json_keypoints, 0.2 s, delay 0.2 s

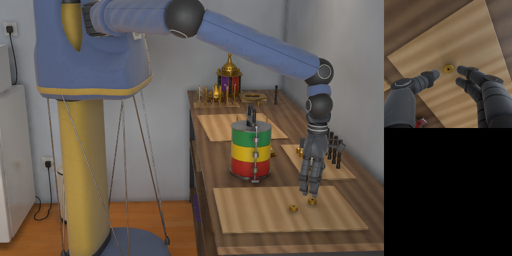R 876 -593 67, 0 -1 -100, -33 -94 1, 38, tips 0 -31 177, 15 29 178, -15 29 178. Base. Camera 753 -2024 677, -17 94 -29, 98 18 0
{"arm": {"points": [876.1, -591.6, 187.3, 885.7, -565.4, 67.2, 866.5, -619.6, 67.6], "thumb": [0.0, -30.8, 177.0], "index": [15.2, 29.3, 178.0], "middle": [-15.2, 29.1, 178.1]}, "base": [0.0, 0.0, 0.000]}

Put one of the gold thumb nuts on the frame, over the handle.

{"arm": {"points": [876.4, -590.7, 154.7, 886.3, -564.5, 34.5, 867.1, -618.7, 34.9], "thumb": [0.0, -30.9, 177.0], "index": [15.2, 29.4, 178.0], "middle": [-15.2, 29.2, 178.1]}}
